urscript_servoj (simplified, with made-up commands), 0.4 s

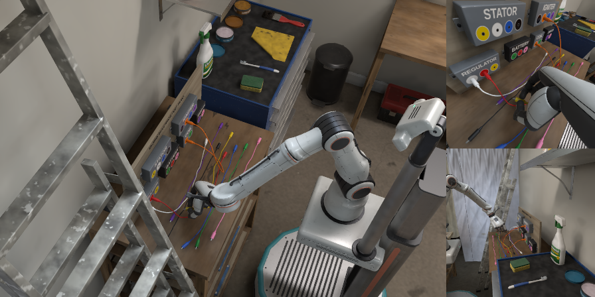R joints -39 20 112 -63 54 134, 591 268 64, 30 30 -91, 40 -90 -16, 0, tips 25 56 154, 26 82 155, 9 64 89, -14 61 79, -31 60 72. Torso joints 517. Base. Camera 176 1174 1737, 20 -58 -79, -92 -38 5
servoj([-0.6721, 0.3543, 1.9624, -1.0936, 0.9340, 2.3426])
rq_move(255)
set_thumb([0.025, 0.056, 0.154])
set_index([0.026, 0.082, 0.155])
set_middle([0.009, 0.064, 0.089])
set_ring([-0.014, 0.061, 0.079])
set_little([-0.031, 0.060, 0.072])
set_torso([0.517])
set_base([0.000, 0.000, 0.0000])

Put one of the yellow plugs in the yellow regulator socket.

servoj([-0.5801, 0.4408, 1.7635, -0.8788, 1.0869, 2.2970])
set_thumb([0.026, 0.066, 0.149])
set_index([0.027, 0.073, 0.151])
set_middle([0.009, 0.064, 0.090])
set_little([-0.031, 0.059, 0.072])
set_base([0.000, 0.000, 0.0002])
